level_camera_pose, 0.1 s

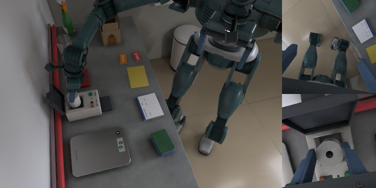R -286 773 592, -26 96 -8, -25 2 97, 47. L 228 479 505, 0 100 0, -86 0 51, 110. Camera 891, 0 79 61, 100 0 0
R428693398474596492475502597047 L557620376500600500414500551110

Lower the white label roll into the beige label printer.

R428700398473596492475502597032
